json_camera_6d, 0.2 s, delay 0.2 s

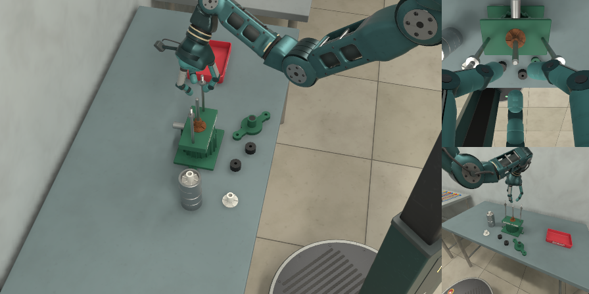R -64 -162 1503, 0 61 79, 68 -58 45, 31, tips 0 -24 152, 20 12 153, -21 12 152. Base. Camera 1363, 0 -61 -79
{"arm": {"position": [-0.064, -0.162, 1.503], "rotation": [-0.734, -0.540, 0.413, 0.680, -0.578, 0.451], "gripper": 0.031, "thumb": [0.000, -0.024, 0.152], "index": [0.020, 0.012, 0.153], "middle": [-0.021, 0.012, 0.152]}, "base": [0.000, 0.000, 0.000]}

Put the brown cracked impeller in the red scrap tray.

{"arm": {"position": [-0.065, -0.154, 1.512], "rotation": [-0.732, -0.542, 0.412, 0.681, -0.580, 0.448], "gripper": 0.032, "thumb": [0.000, -0.024, 0.152], "index": [0.021, 0.012, 0.153], "middle": [-0.021, 0.013, 0.153]}, "base": [0.000, 0.000, 0.000]}
